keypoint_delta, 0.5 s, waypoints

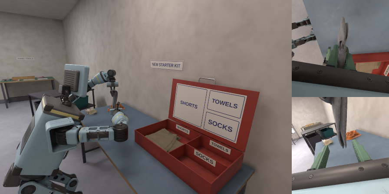R -298 472 1343, -33 1 95, 95 0 33, 59. L -326 355 1428, 4 100 -9, 95 -1 31, 13. Base. Camera 1561, 0 26 97, 100 -1 0

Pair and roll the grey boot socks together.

R500500500 L497484488503496471515496475 B500500500
